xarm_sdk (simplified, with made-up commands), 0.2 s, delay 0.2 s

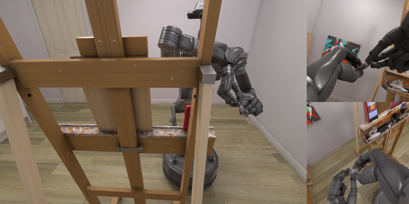R 464 48 1020, 42 50 -76, 52 -82 -25, 7, tips 15 35 124, 24 57 126, 7 57 125, -10 43 56, -22 42 51. L 487 74 983, 63 -75 -21, -68 -40 -61, 6, tips 15 -36 124, 23 -57 125, 7 -56 125, -10 -43 56, -22 -42 50. Camera 1075 -351 1341, -90 1 -44, 3 100 -3
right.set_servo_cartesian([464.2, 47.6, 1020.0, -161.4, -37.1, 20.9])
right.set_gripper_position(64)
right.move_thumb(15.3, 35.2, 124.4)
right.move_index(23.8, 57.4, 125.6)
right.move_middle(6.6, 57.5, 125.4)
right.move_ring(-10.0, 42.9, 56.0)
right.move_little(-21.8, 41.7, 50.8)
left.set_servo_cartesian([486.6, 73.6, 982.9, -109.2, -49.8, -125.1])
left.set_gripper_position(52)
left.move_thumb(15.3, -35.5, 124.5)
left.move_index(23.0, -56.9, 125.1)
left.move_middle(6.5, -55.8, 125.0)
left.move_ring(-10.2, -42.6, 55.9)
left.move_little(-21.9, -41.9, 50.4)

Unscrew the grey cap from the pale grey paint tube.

right.set_servo_cartesian([464.0, 47.4, 1019.8, -161.2, -37.0, 20.7])
right.set_gripper_position(114)
right.move_thumb(16.0, 31.9, 123.6)
right.move_index(24.2, 60.4, 124.9)
right.move_middle(6.6, 60.8, 124.8)
right.move_ring(-10.3, 42.4, 56.3)
right.move_little(-21.2, 40.9, 51.6)
left.set_servo_cartesian([486.9, 73.6, 983.0, -109.3, -49.8, -125.0])
left.set_gripper_position(0)
left.move_thumb(17.5, -56.7, 116.3)
left.move_index(21.3, -46.8, 121.1)
left.move_middle(5.6, -46.1, 120.4)
left.move_ring(-10.3, -42.9, 55.7)
left.move_little(-21.5, -41.9, 50.4)
